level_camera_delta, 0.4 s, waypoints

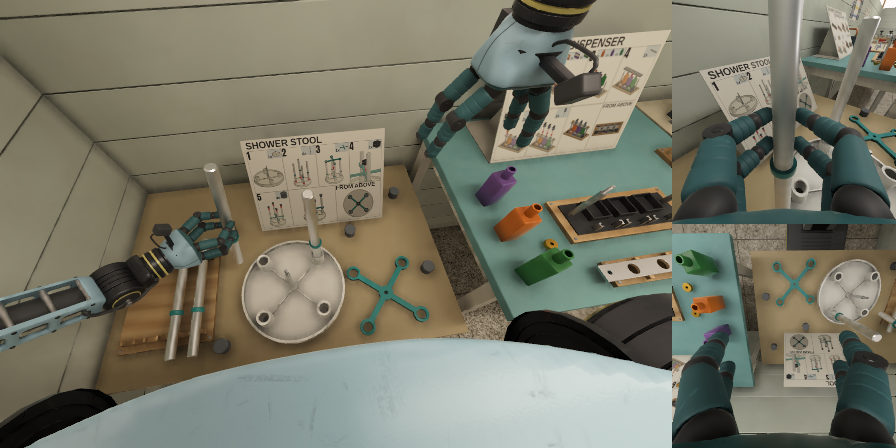R 192 239 281, 0 100 0, -99 0 -15, 112, tips 19 -66 131, 19 66 131, -19 66 131, -19 -66 131. L -255 506 289, 67 21 71, 72 0 -69, 19, tips 19 17 130, 19 -18 130, -19 -18 131, -19 17 131. Base. Camera 751, 0 87 50, 100 0 0

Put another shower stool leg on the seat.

R500500500500500500500 L537506486516515483486t500486495i500524490m500524489r500475489 B500500500
